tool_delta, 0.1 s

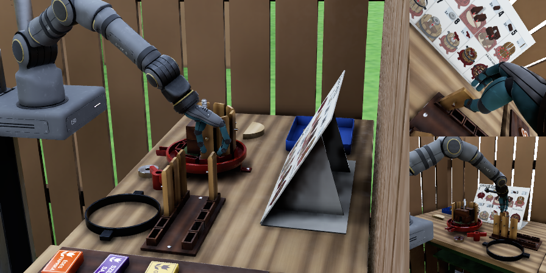R -3 520 1318, 0 100 -1, 97 -1 -25, 27, tips 13 19 104, 20 59 105, 5 59 105. Base. Camera 670, -1 35 94, 100 4 0

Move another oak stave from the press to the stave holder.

R506498445503500514501t500500500i500500500m500500500 B500500500
